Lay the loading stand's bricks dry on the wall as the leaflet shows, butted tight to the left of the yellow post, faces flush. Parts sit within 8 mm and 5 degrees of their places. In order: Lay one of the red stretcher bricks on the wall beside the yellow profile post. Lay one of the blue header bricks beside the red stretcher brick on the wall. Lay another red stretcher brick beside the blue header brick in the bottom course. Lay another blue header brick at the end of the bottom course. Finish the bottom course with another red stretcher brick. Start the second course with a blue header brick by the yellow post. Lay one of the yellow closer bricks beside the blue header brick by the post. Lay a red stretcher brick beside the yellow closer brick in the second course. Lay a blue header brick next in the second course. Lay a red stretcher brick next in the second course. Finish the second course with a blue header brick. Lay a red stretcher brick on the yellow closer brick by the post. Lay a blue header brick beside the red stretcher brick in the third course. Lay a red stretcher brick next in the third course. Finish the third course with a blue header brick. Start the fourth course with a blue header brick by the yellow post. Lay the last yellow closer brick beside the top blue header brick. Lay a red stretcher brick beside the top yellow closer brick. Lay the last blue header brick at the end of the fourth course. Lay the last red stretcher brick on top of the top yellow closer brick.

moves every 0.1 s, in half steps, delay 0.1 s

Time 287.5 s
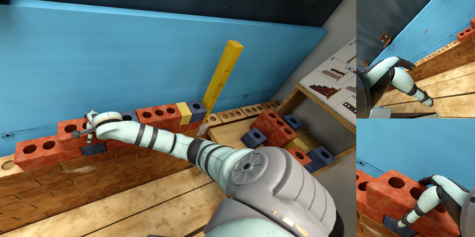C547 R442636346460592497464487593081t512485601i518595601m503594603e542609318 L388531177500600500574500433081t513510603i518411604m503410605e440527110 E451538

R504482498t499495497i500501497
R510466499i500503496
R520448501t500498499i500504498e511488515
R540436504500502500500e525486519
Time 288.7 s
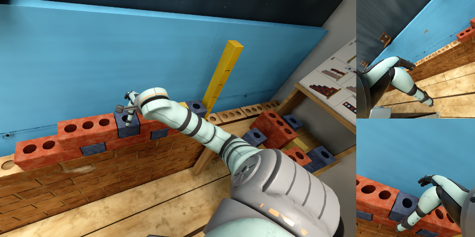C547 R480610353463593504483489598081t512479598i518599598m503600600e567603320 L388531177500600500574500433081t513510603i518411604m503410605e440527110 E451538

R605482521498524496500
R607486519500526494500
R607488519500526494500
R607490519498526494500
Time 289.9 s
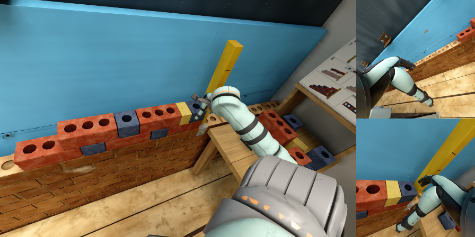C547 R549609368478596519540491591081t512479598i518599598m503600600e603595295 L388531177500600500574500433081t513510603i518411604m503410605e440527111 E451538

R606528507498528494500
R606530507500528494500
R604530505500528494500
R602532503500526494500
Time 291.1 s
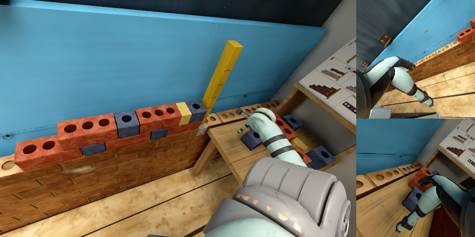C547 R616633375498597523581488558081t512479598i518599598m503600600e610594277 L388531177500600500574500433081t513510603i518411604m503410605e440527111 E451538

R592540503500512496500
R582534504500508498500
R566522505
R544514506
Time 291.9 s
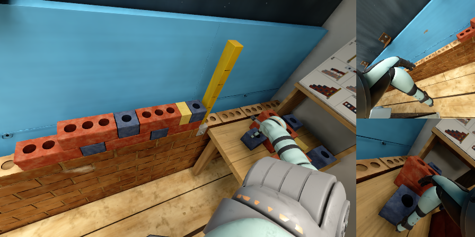C547 R639644378501597523585487551081t512479598i518599598m503600600e611591283 L388531177500600500574500433081t513510603i518411604m503410605e440527111 E451538

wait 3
R500498500
hold
R500498498
hold
hold
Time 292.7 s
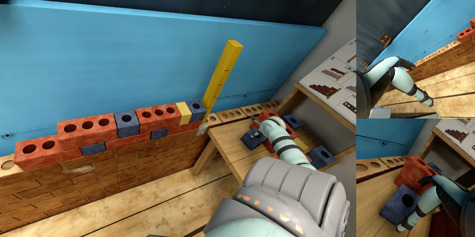C547 R639645378501597523585487551081t512479598i518599598m503600600e610591283 L388531177500600500574500433081t513510603i518411604m503410605e440527111 E451538

R502504500
R504514502
R504526502
R504536502502502498500
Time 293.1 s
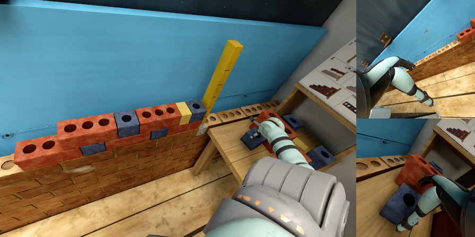C547 R639647379501597523585487551081t512479598i518599598m503600600e610592284 L388531177500600500574500433081t513510603i518411604m503410605e440527111 E451538

R502540500
R502536498500500500500
R502524498
R500514498
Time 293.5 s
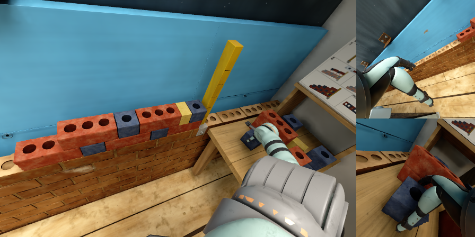C547 R640656379502597523585486551081t512479598i518599598m503600600e607596286 L388531177500600500574500433081t513510603i518411604m503410605e440527111 E451538

hold
hold
hold
Rt500506503i500498502m500494503
hold
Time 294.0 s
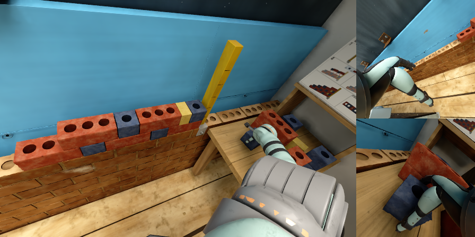C547 R639657379502597523585486551081t512480598i518599598m503600600e606596286 L388531177500600500574500433081t513510603i518411604m503410605e440527111 E451538

Ri500497502m500495503
Rt501502501i500501499m500495503
Rm500495503
Rt500501500m500495502
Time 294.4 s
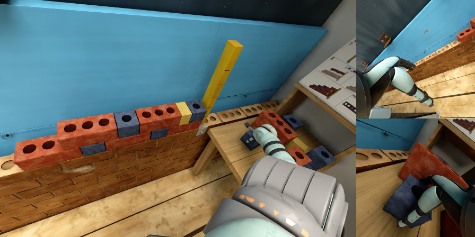C547 R639657379502597523585486551081t513485601i518599598m503593604e606596286 L388531177500600500574500433081t513510603i518411604m503410605e440527111 E451538

Rt500505502m500500499
Rt500504502m500500499
Ri500501500
Rt500502501
Rt500504501
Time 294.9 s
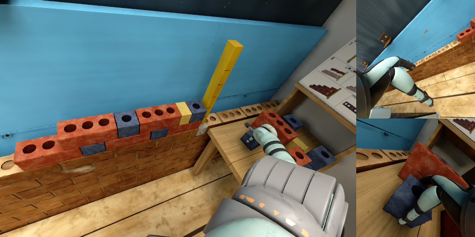C547 R639657379502597523585486551081t513489603i518600598m503594603e606596286 L388531177500600500574500433081t513510603i518411604m503410605e439527111 E451538

hold
Rt500499500i500497501
Rt500512502i499489504m500494501
Rt500528503i499481507m500488502
Rt501540500i499476506m500484502
Rt501535499m500484501
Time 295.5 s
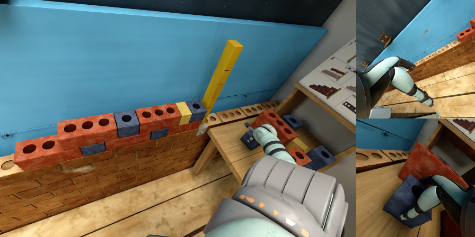C547 R639657379502597524585486551081t513497605i518595600m503592604e606596286 L388531177500600500574500433081t513510603i518411604m503410605e440527111 E451538

R502500498
Rm501483501
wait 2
R498492498
R494482498498500502500
R478462497
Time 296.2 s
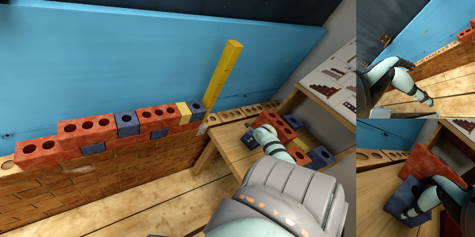C547 R639657378502597523585486551081t513498605i518594600m503592604e606596286 L388531177500600500574500433081t513510603i518411604m503410605e439527110 E451538

R458442494
R431434490500496500500
R409426487500492500500e504502468
R397426487502490500500e501504474
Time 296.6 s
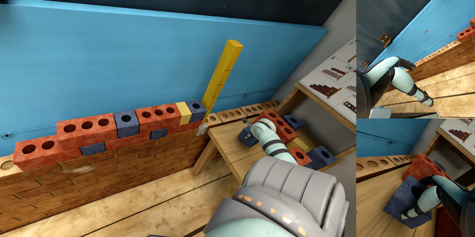C547 R627647376501597523584487552081t512498605i518594600m503592604e607597280 L388530177500600500574500433081t513510603i518411604m503410605e439527110 E451538

R393434487500488500500e497508482
R391436488500484500500e494510492
R391434488500482500500e492510500
R391434490500482502500e489510511
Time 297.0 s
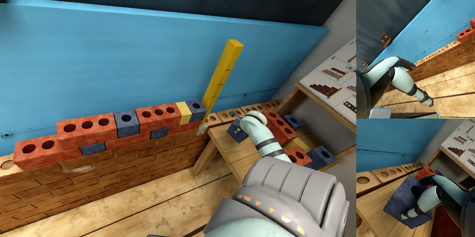C547 R604634372499597523578486560081t512498605i518594600m503592604e607598275 L388530177500600500574500433081t513510603i518411604m503410605e439527110 E451538

R391436490500482502500e487512519
R389436488500482500500e483514529
R387438490500480500500e476518537
R387442492500478500500e468520546
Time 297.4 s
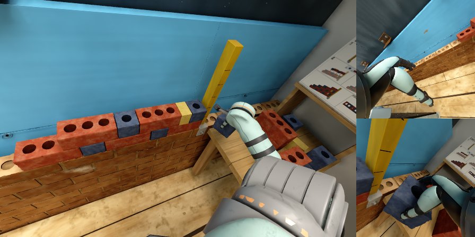C547 R577621369495597523568486572081t512498605i518594600m503592604e602603281 L388531177500600500574500433081t513510603i518411604m503410605e440527110 E451538

R385448492500478500500e461522554
R383454492500478500500e453526558
R380460494500476502500e441528563
R378468494500476502500e433528562
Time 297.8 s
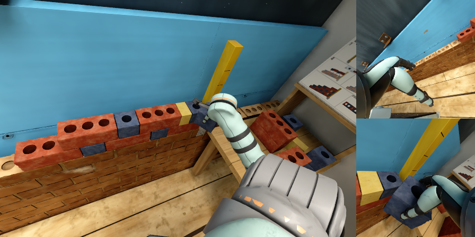C547 R555614366492597522557486581081t512498605i518594600m503592604e594607289 L388531177500600500574500433081t513510603i518411604m503410605e440527110 E451538

R378474494500476500500
R380478494500476500500i500481504
R379480492500474502500
R379482490500474502500e422512544
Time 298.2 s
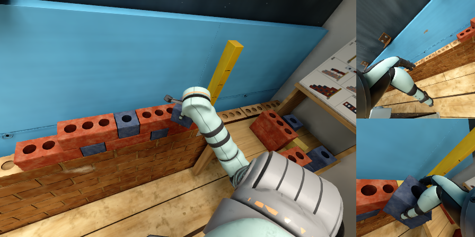C547 R525610363488597519539487591081t512498605i518593600m503591604e573614302 L388531177500600500574500433081t513510603i518411604m503410605e440527110 E451538

R379482486500476502500e422506542
R381482484500476500500e420504536
R381482482500474500500e418502532
R381478478500474502500e417498528
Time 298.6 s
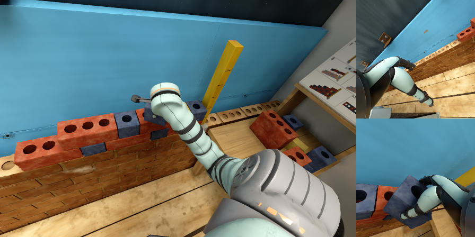C547 R501608360486598517524487596081t512498605i518593600m503591604e560614308 L388531177500600500574500433081t513510603i518411604m503410605e440527110 E451538

R383476474500476502500e417494526
R384476472500476502500t502534499i499482504m500482501e419486522
R384476470500476502500e421482520
R384472468500476502500
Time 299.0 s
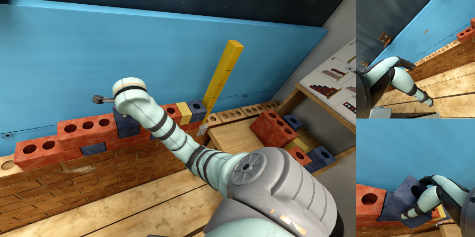C547 R475605353483598514506487599081t512498605i518593600m503591604e541613313 L388531177500600500574500433081t513510603i518411604m503410605e441527110 E451538

R386472468500478502500
R386472466500478504500
R386470466500478504500e429460522
R388472466502480502500e431452522
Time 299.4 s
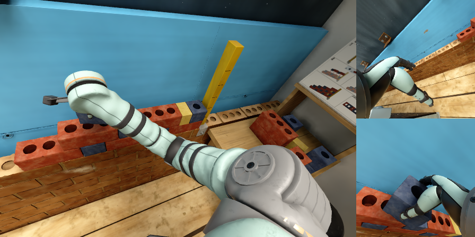C547 R449601345481598511490487599081t513497605i517593600m503591604e523607314 L389531177500600500574500433081t513510603i518411604m503410605e441527110 E451538

R388474464500480502500e429450512
R390478464500480504500e430448506
R396486465500482504500e436450501
R410498469500486502500e448456499
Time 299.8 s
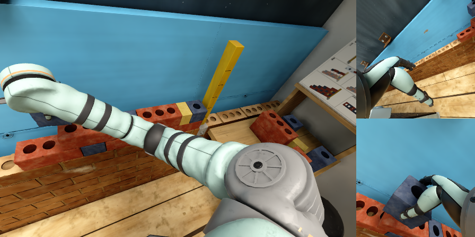C547 R425599336480598508476487596081t513497605i517593600m503591604e507596316 L389531177500600500574500433081t513510603i518411604m503410605e441527110 E451538

R429514476500488502500
R449540483500490504500
R469564490500490504500
R486584495500490504500
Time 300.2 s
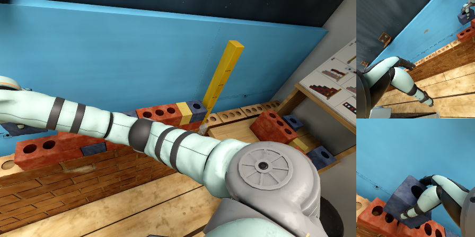C547 R410607331479598506468487594081t513497605i517593600m503591604e498590314 L389531177500600500574500433081t513510603i518411604m503410605e441527110 E451538

R496594496500490504500e520518501
R502584498e516514501
R506564502500496502500t500534499i500483505m501482502
R506542500
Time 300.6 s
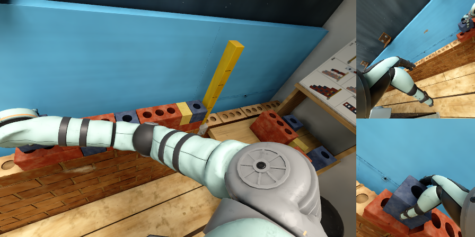C547 R408627330478597505463487592081t513497605i517593600m503591604e501593314 L389531177500600500574500433081t513510603i518411604m503410605e441527110 E451538

R506522500
R506506500
hold
hold
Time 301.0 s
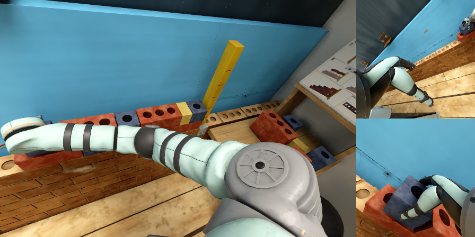C547 R409633330478597505462487591081t512497605i518594600m503591604e503595313 L389531177500600500574500433081t513510603i518411604m503410605e441527110 E451538

hold
hold
hold
R504488500
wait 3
R514498501500498506500
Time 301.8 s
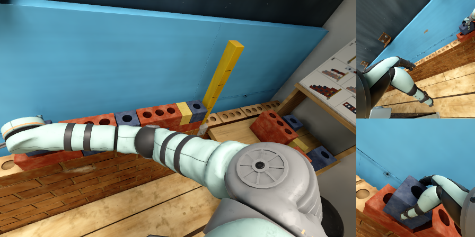C547 R409633331477597505462487591081t512497605i518594600m503591604e503595313 L389531177500600500574500433081t513510603i518411604m503410605e441527110 E451538

R522506505499498510500
R520506505
R512502503
R506500500
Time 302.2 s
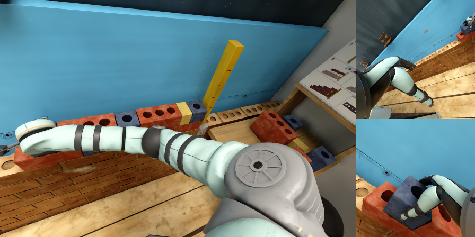C547 R411635332473596504462486591081t512498605i518594600m503591604e507598315 L389531177500600500574500433081t513510603i518411604m503410605e441527110 E451538

R502502500t501525501i500488504m501486502
Rt500508501i500496501m500495501
R504496500t500499500i500501500m500501500
Rt500499500i500501499m500501499
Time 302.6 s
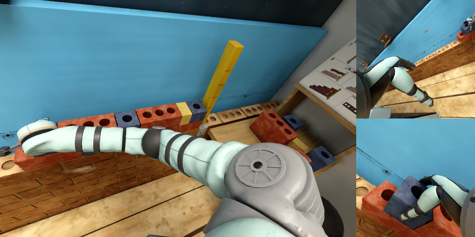C547 R411637332473596504462485591081t512496605i518595600m503592604e507598315 L389531177500600500574500433081t513510603i518411604m503410605e441527110 E451538

Rt500499500i500501499m500502499
Rt500499500i500502498m500502498
Rt500499500i500503498m500503498
Rm500502499
Ri499500500m500499500
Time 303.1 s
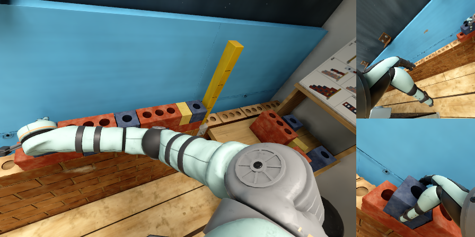C547 R411637332473596504462486591081t512492604i518598598m503596602e507598315 L389531177500600500574500433081t513510603i518411604m503410605e441527111 E451538

Rt500501500i500497502
Ri500496503
Rt500502500i500495503
R502496500500498502500
Rt500503500i500495502
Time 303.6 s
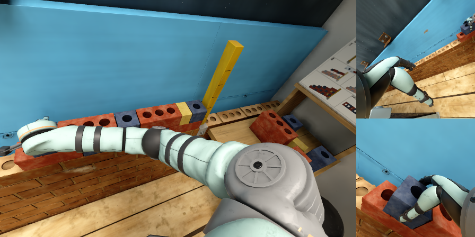C547 R411637332473596504462486591081t512493604i518596600m503594602e507598315 L389531177500600500574500433081t513510603i518411604m503410605e441527111 E451538

R504498498500500500500t500504500
Rt500504500i500495502
R502496498t500504500
Rt500504501i500494503
Rt500505501
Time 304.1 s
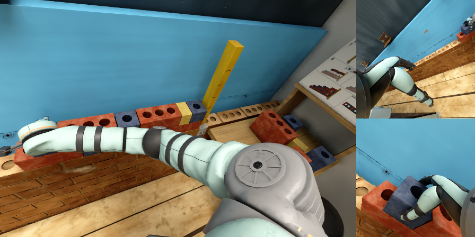C547 R411636332473596504461485591081t512496604i518595600m503594602e508598315 L389531177500600500574500433081t513510603i518411604m503410605e441527110 E451538

Rt500506502i500493503
Rt500504501i500495501m500502499
R502490500t500492498i499502498m500506497
R504478500t499486496i499504497
R510460497t499484494i499506496m501503498
R520446495t498489495i500505497e511494513
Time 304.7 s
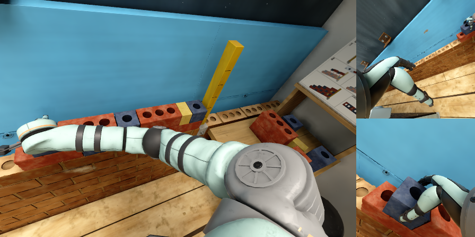C547 R412635332473596504461486591081t512491603i517597599m503599600e508598316 L389531177500600500574500433081t513510603i518411604m503410605e441527110 E451538

R542448494500502500500i501502500e527504515
R564458493500506500500i501499502e545518510
R582462500500510502500t501499499e556524507
R595460509500514502500t503499499i500498501e564524505
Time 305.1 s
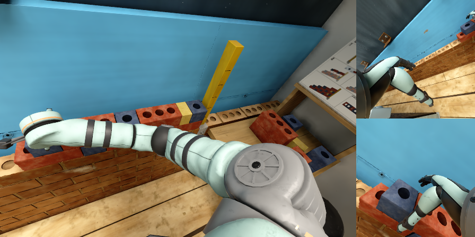C547 R422623331472596505464485592081t510480598i518601597m504599599e518601319 L389531177500600500574500433081t513510603i518411604m503410605e441527110 E451538

R601460517500518500500e564522503
R601460523500518500500
R600462529502520500500
R600464533502522500500
